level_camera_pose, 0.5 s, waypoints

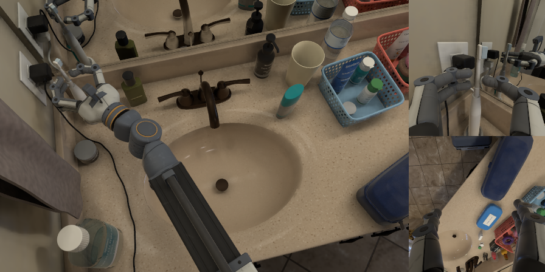R 626 606 209, 0 100 0, -85 0 53, 126, tips 0 -75 146, 12 74 147, -12 74 147. L -320 652 408, -78 0 62, 62 0 78, 16, tips 0 17 129, 12 -15 130, -12 -16 130. Camera 859, -1 93 37, 100 1 0
R656652302500600500415500553126t500500500i500500500m500500500 L420663352422500562562500578016t500500500i500500500m500500500

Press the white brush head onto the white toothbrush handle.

R657652302 L436661334422500562562500578045t500515501i500484500m500485500
